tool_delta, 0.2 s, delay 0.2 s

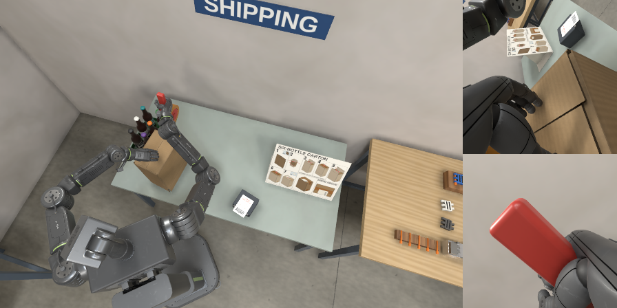R -360 1086 780, -77 6 63, 64 11 76, 0, tips -1 30 98, 16 27 67, 4 26 67, -8 23 66, -17 29 70. L -422 1286 544, 6 93 37, -100 3 9, 66, tips 13 0 104, 17 -79 105, 3 -78 105, -10 -79 102, -23 -79 90. Base. Camera 2370, 0 91 40, 100 0 0

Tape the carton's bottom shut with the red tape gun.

R510424480497510463500t502506499i500501495m500499495r500498490l504499495 L502500508502501499485t509494501i500501500m500500500r500500500l500500500 B500500500
